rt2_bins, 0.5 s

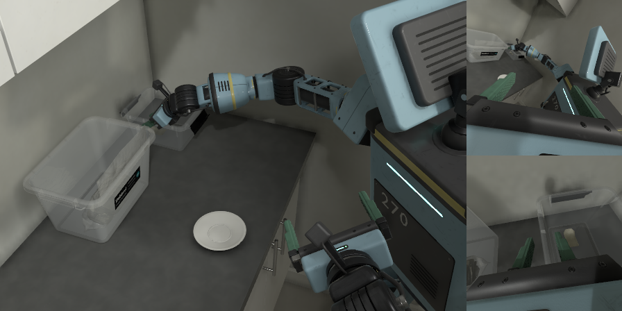R 455 -822 119, 46 -60 -65, -72 -68 12, 42. L 406 106 537, -32 -93 -19, -90 24 36, 110. Camera 749 539 1097, -31 -71 -64, -91 40 -1

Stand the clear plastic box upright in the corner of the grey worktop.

0 105 158 179 126 115 114 136 128 128 128 128 128 128 0
